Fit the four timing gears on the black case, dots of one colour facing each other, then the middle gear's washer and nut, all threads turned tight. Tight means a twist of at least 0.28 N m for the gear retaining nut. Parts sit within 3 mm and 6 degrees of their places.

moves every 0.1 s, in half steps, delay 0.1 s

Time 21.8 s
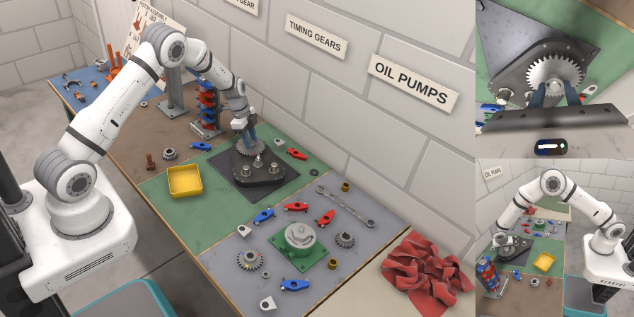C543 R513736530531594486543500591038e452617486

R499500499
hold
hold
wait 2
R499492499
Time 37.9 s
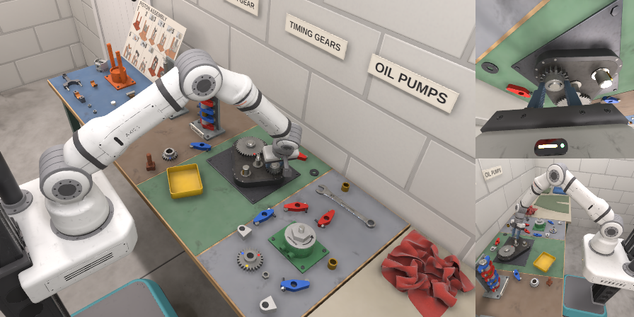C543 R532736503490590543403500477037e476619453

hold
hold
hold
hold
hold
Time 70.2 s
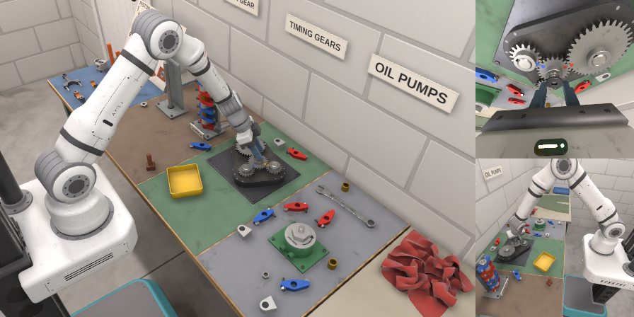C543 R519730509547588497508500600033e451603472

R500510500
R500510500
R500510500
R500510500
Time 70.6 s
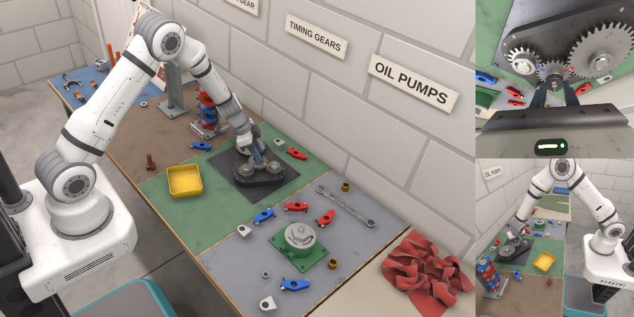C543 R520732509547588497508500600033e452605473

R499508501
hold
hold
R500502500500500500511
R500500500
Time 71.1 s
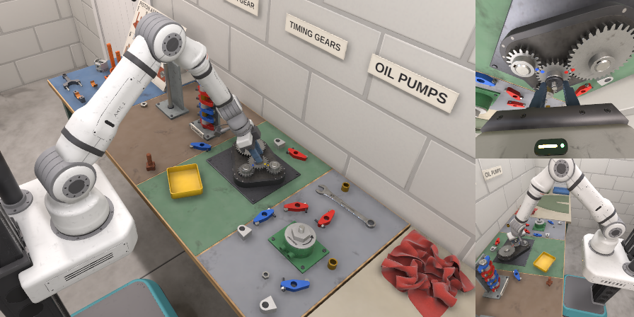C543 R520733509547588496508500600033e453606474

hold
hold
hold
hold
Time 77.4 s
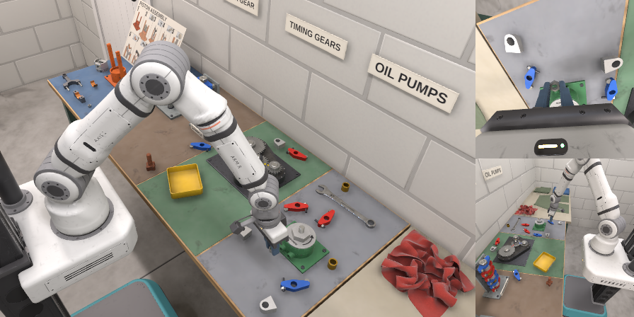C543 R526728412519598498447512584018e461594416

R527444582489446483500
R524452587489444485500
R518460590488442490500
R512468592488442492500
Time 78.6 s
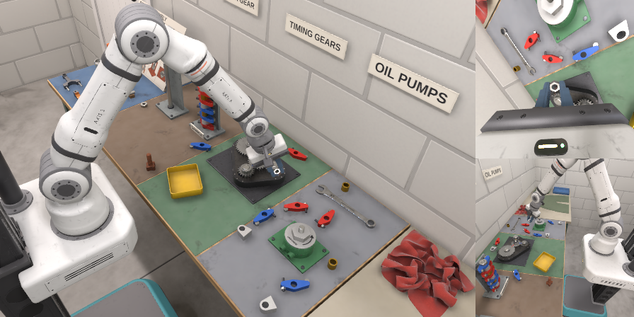C543 R530711470536592513411538474018e450588441

R477516590483444505500
R477520587483444508500
R477522581481448512500
R476524574481452518500
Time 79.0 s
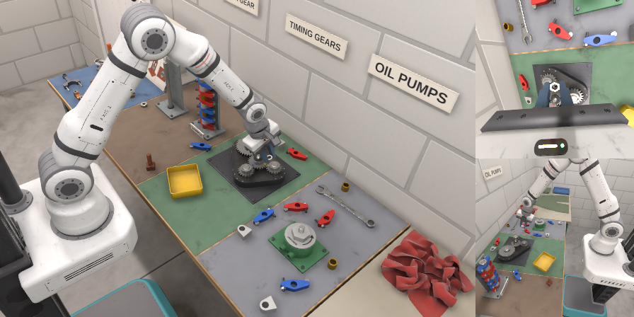C543 R525714489528595514429530436018e452592450

R478524564482456519500
R481522553485462519500
R486522541487468518500
R489526535488474517500
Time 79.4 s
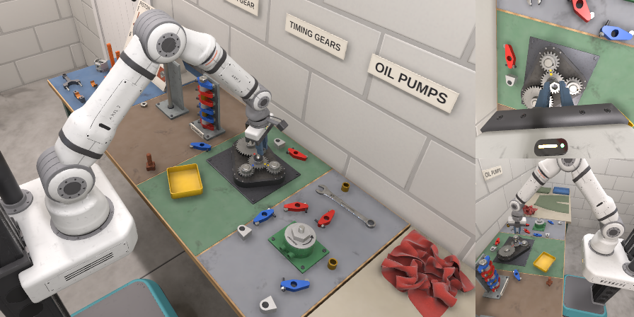C543 R520719503512599507452512413018e456599460

R491530525490482512500
R494532517494488508500
R497524508497492506500
R499518501
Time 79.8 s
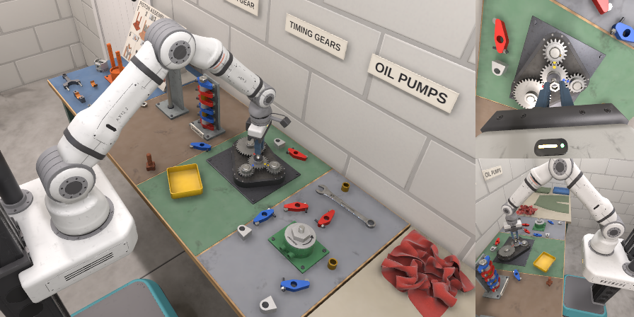C543 R518725509502600501465501406018e460607466

hold
R500502500
hold
hold
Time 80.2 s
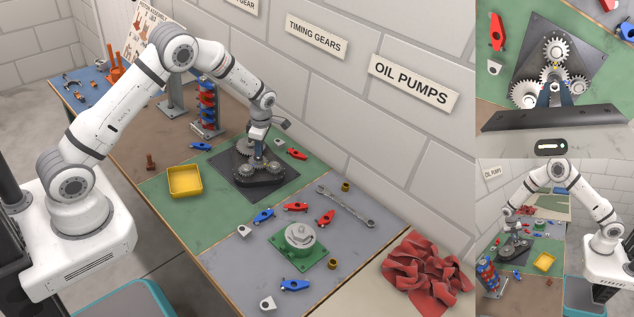C543 R518728509500600500466500406018e461609467

R499502501
R499504501
R499508501
R500508500
R500508500
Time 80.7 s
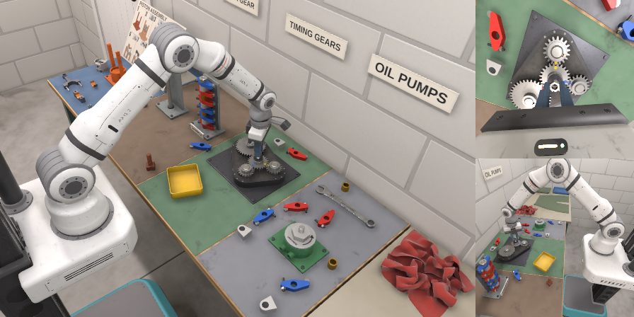C543 R518729509500600500466500406018e461609468

R500508500
R500508500
R500510500
R500506500
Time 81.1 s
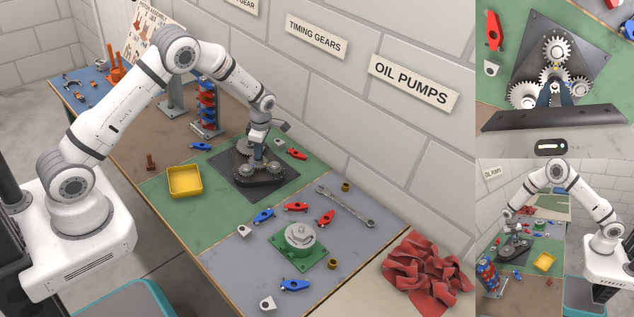C543 R518731509500600500466500406018e462610468

hold
hold
R500502500501546499500
R500502500501594499500
R500504500500614500500
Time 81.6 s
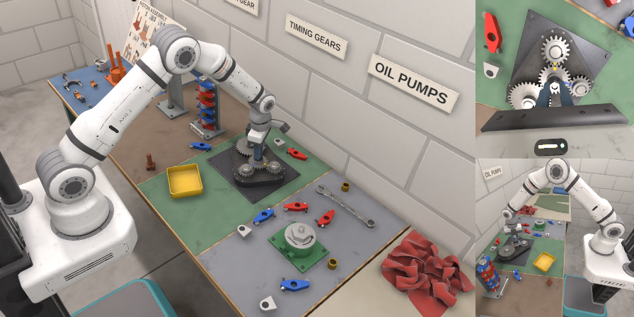C543 R518731509500600500455500411018e462611468

R500502500500616500500
R500504500500616500500
R500504500500616500500
R500504500501618499500
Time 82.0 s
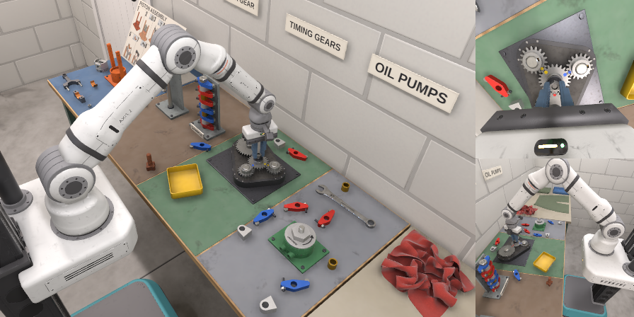C543 R518731509500600500404500473018e462611468

R500504500501618499500
R499504499500616500500
R497504500500616500500
R497504500500616500500
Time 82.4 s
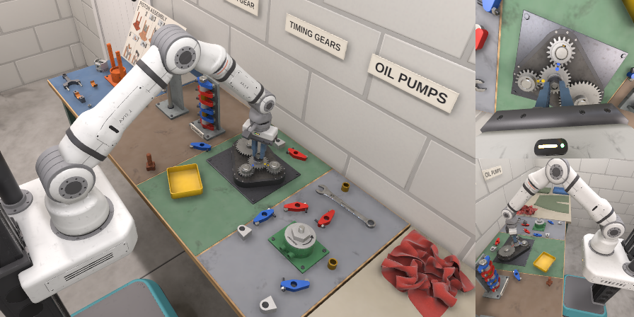C543 R518731509501600500416500554018e462611468

R497504500500616500500
R497502500501616499500
R497502500501618499500
R497502500501618501500
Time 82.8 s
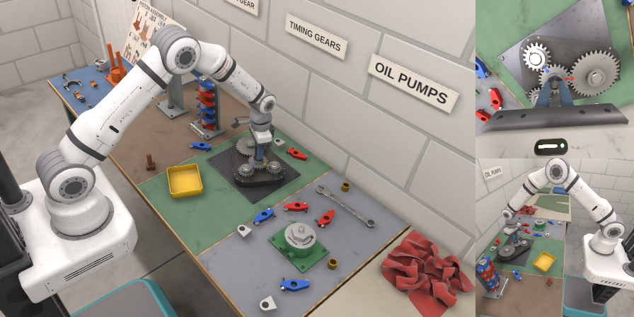C543 R518731509501600500484500599018e462611468

R499502501501616501500
R497504503501616501500
R497504503500616500500
R497504503501616499500
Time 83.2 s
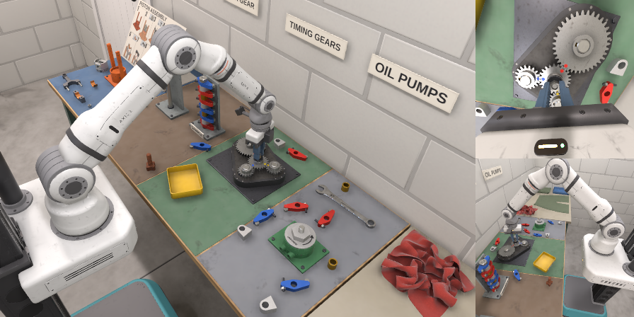C543 R518732509500600500563500577018e462611468

R497504503501616499500
R497502503503616500500
R498502504503616500500
R500502503501618499500
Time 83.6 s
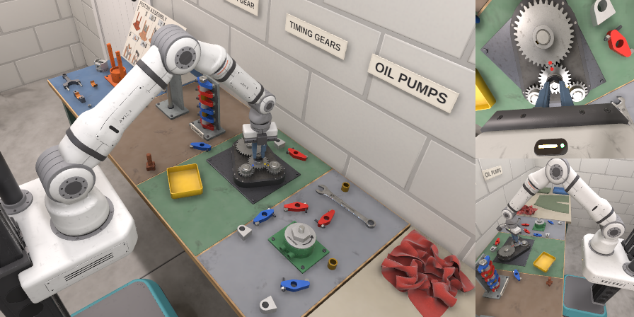C543 R518732509501600500600499505018e462611468

R500502503500610500510
R500502503500570500509
hold
R500502503501506499500
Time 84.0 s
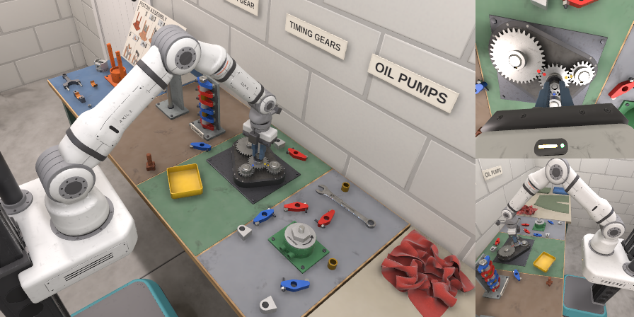C543 R518732509500600500579500438020e462611468

hold
hold
hold
hold
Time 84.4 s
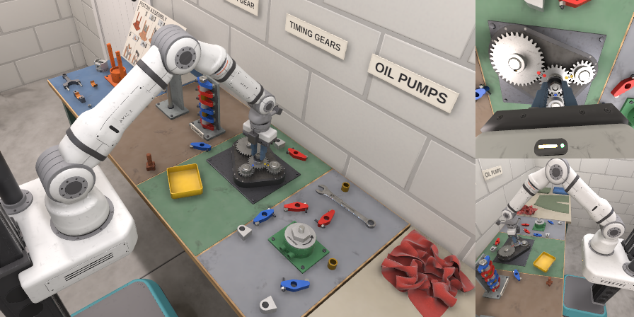C543 R518732509501600500577500436027e462611468

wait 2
R499498499500450500500
R499496499500402500500
R500496500500382500500
R500498500499382501500
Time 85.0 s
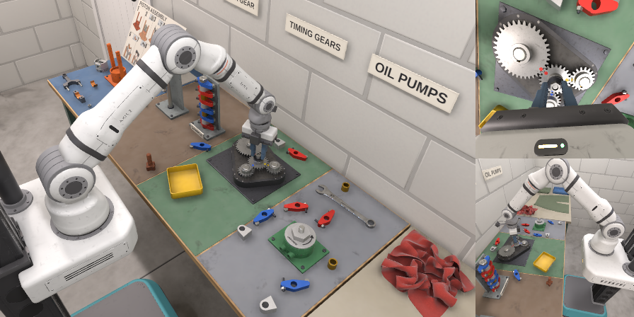C543 R518732509501600501594500466027e462611468

R500500500499380501500
R500500500500380500500
R500500500500380500500
R500500500500382500500
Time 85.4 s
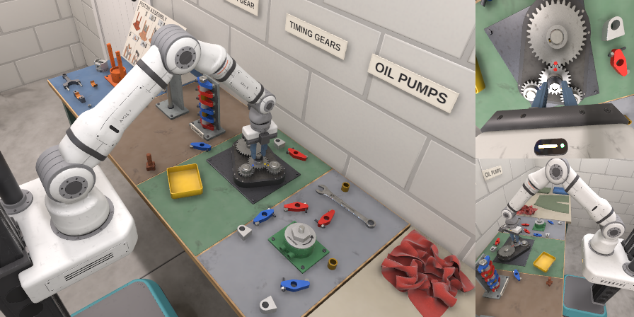C543 R518732509500600500587500550027e462611468

R500500500500382500500
R500500500500380500500
R500498500500380500500
R500500500500380500500
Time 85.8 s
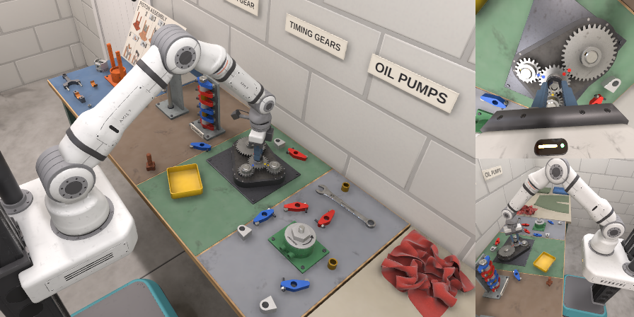C543 R518732509500600500518499598027e462611468

R499500499500380500500
R499500499500382500500
R500498500499382499500
R500498500499380499500
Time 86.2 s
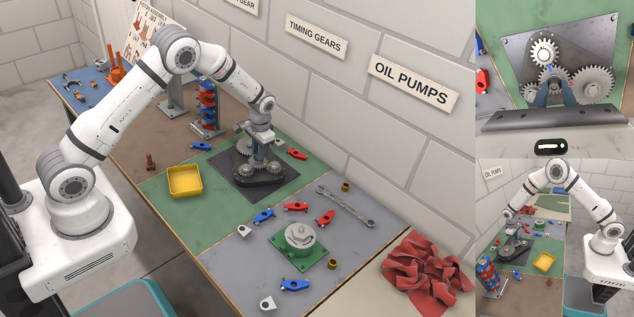C543 R518732509500600501436500577027e462611468

R500500500499380501500
R500500500499380501500
R500500500500380500500
R500500500500382500500
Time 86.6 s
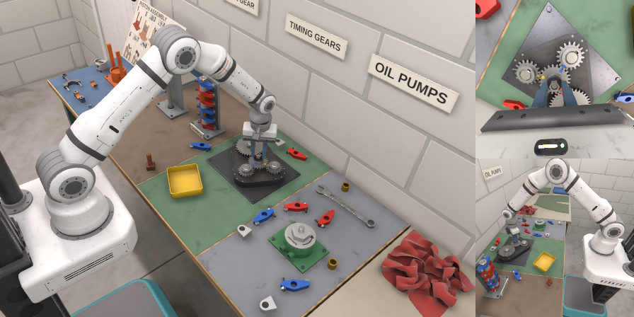C543 R518732509500600500400500500027e462611468

R500500500500382500500
R500500500500380500500
R499500499500380500500
R499498499500388500473
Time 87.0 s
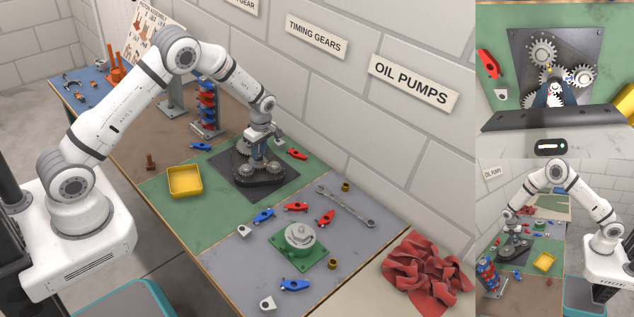C543 R518732509500600500436500424027e462611468

R500498500500430500500
R500500500500474500500
R500500500
hold
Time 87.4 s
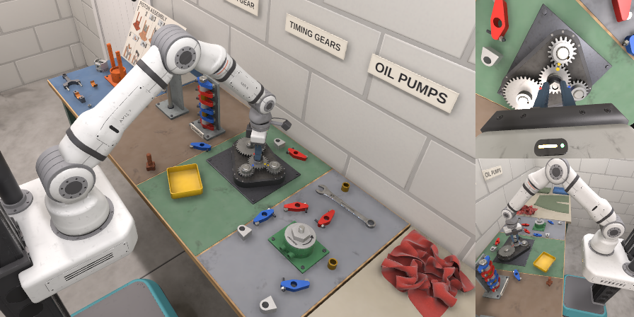C543 R518732509500600500483500401019e462611468

hold
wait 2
R501500501501548499500
R501500501501596499500
R500500500500618500500
